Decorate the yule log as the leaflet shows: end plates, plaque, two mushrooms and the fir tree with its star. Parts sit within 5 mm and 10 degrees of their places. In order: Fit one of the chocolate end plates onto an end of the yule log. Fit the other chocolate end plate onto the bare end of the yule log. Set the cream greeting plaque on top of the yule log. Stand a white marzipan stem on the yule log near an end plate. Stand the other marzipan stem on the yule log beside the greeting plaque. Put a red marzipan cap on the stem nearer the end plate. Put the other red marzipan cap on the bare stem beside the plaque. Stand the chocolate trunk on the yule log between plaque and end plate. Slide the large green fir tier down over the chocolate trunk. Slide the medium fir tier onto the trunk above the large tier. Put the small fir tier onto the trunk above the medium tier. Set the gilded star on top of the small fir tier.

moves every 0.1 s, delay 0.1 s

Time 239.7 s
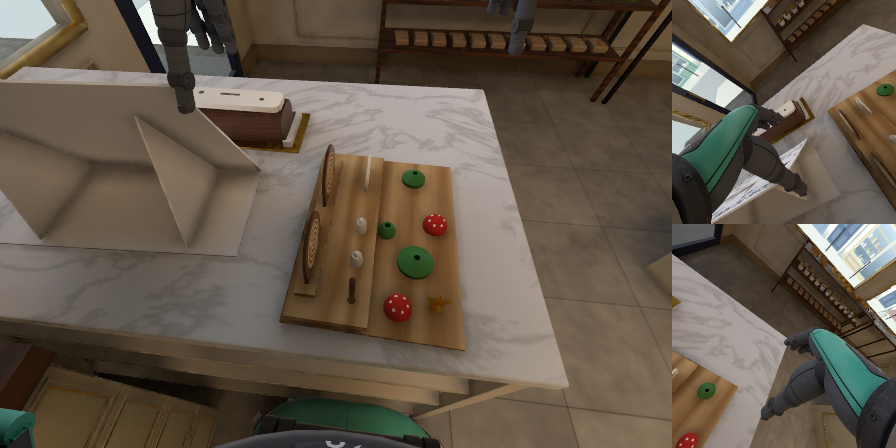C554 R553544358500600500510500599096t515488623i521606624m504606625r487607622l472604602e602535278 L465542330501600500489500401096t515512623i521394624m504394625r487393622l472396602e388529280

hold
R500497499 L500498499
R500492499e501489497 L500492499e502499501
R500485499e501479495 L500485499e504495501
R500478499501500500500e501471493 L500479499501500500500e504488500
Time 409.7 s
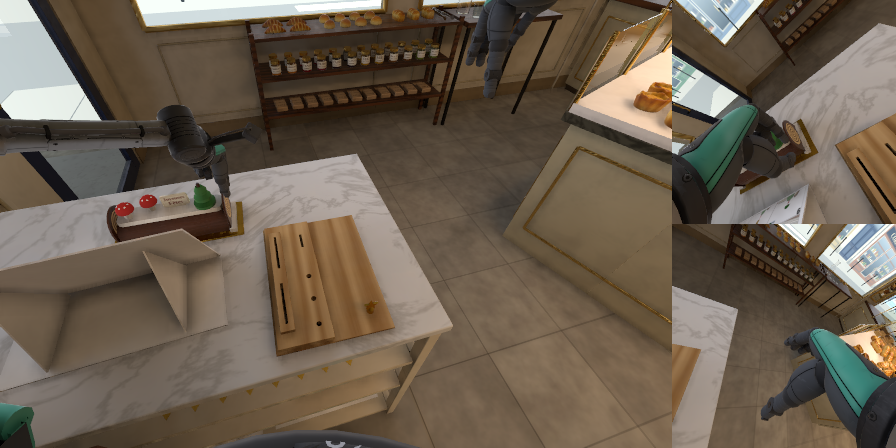C548 R554548371500600500510500599096t515488623i521606624m504606625r487607622l472604602e602529283 L444610376501600502527501404010t515471624i515437625m507456574r490460566l478461560e396531292

L548500469t500498500i500501500m499500501r499500500l501500500e512497510
L548501469500500500500t500496499i500502499m499500500r500500499
L547502469t500499500i500499500m500500501r500500501l500500501
L547502469501500500500
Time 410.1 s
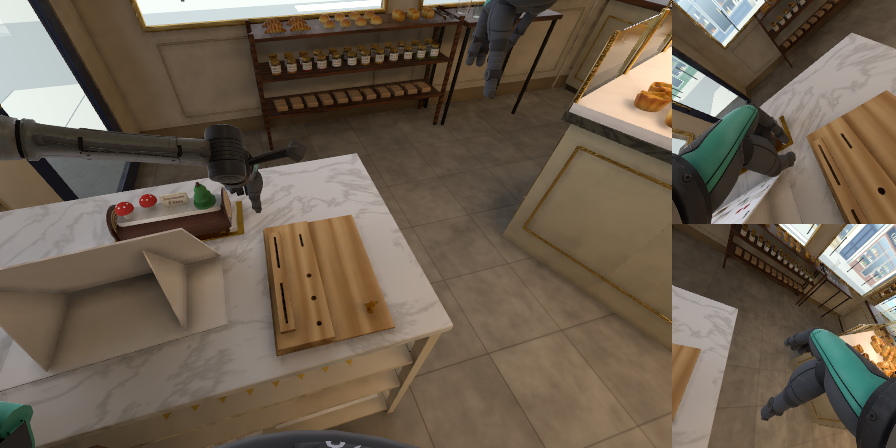C548 R555548371500600500510500599096t515488623i521606624m504606625r487607622l472604602e602528283 L463610364501600503527502404005t515468624i516439625m506456574r490460566l479461559e401531297

L547503470t500501501e526502518
L547505470501499500500t500501500e531502519
L547506470e535504519
L547509470e538508518
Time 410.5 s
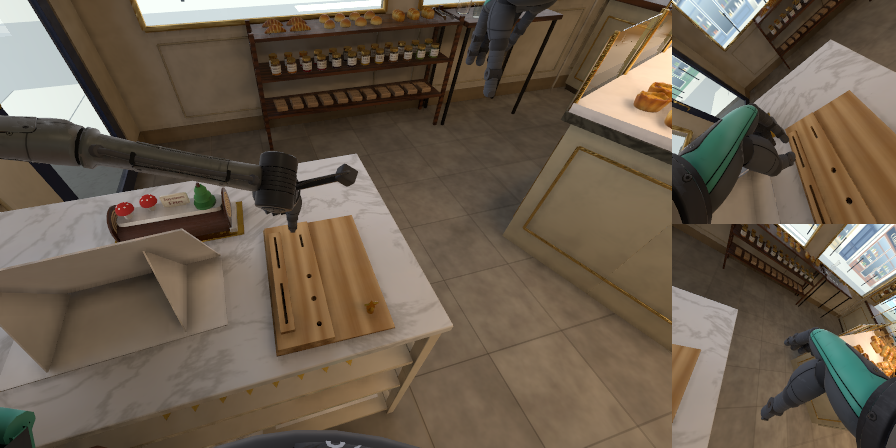C548 R555548371500600500510500599096t515488623i521606624m504606625r487607622l472604602e602528283 L483613352501600504528504404007t515469624i516438625m506456574r490460566l479461560e413532304

L547510470501500500500e539511516
L546513471e541514514
L545517471501500501500e545516512
L543521472501500501500e547518509
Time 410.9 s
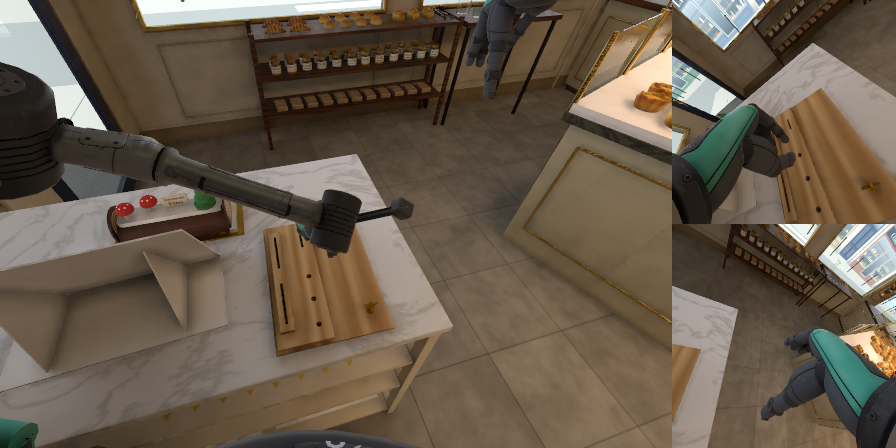C548 R555548371500600500510500599096t515488623i521606624m504606625r487607622l472604602e602529283 L501618340500600505529505404007t515469624i516438625m506456574r490460566l479461560e430538310

L541527473e546522505
L536532477501500500500
L529538481
L520539487501500499500e523537492
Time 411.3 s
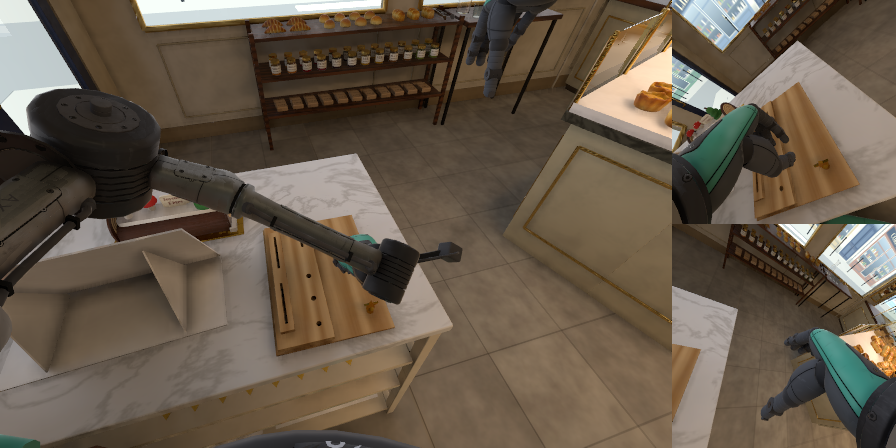C548 R555548371500600500510500599096t515488623i521606624m504606625r487607622l472604602e602528283 L516630330499600506529506404007t515469624i516438625m506456574r490460566l479461560e447547311

L511533493501500499500e512532492
L504522497
hold
L499502500
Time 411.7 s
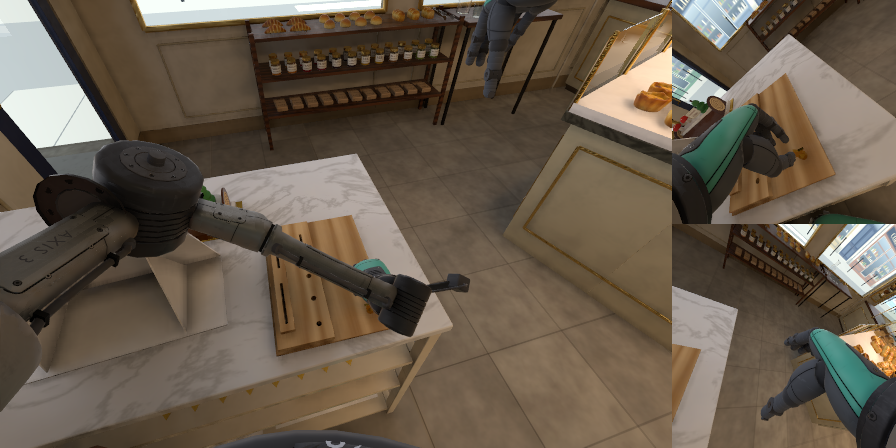C548 R555548371500600500510500599096t515488623i521606624m504606625r487607622l472604602e602528283 L519640328500600507529506405007t515469624i516438625m506456574r490460566l479461560e451556308

hold
hold
hold
L500507499
L501514499500500501500
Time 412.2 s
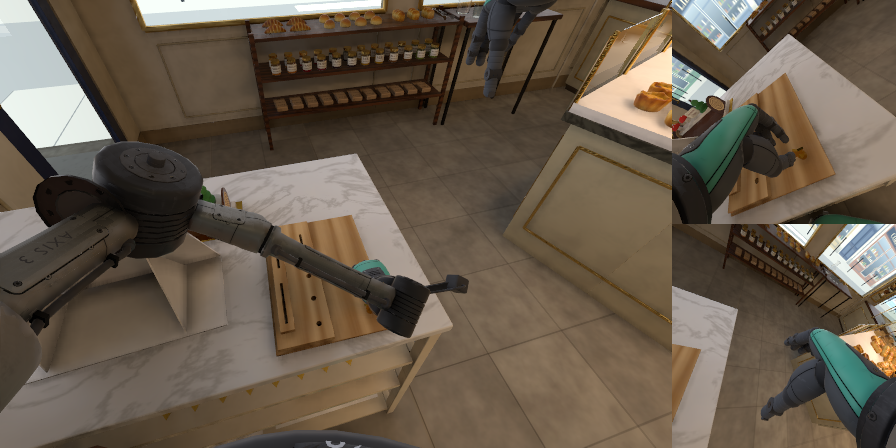C548 R555548371500600500510500599096t515488623i521606624m504606625r487607622l472604602e602528283 L519641329500600507529506405007t515469624i516438625m506456574r490460566l479461560e450557308

L501518499e504516494
L501515499e500518493
L500510499e498513495
Le499506498
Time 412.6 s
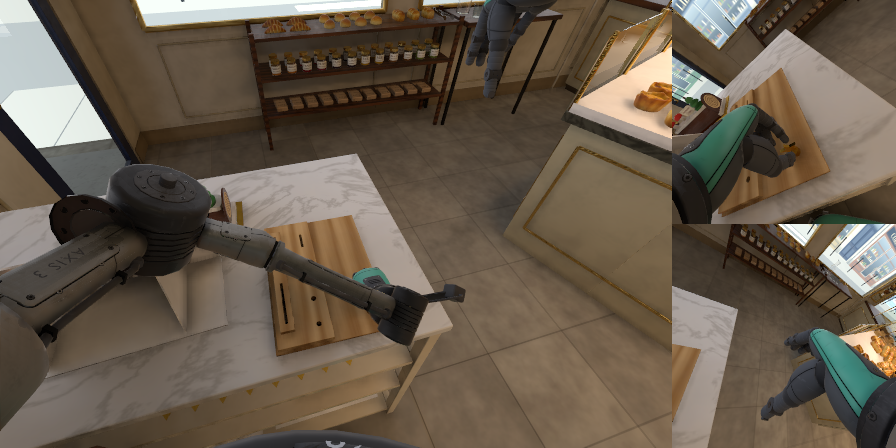C548 R554548371500600500510500599096t515488623i521606624m504606625r487607622l472604602e602528283 L519648328499600507529507405007t515469624i516438625m506456574r490460566l479461560e451563306

hold
Lt500498500i500501500
Lt500496500i500503500
hold
Lt500496500i500504500
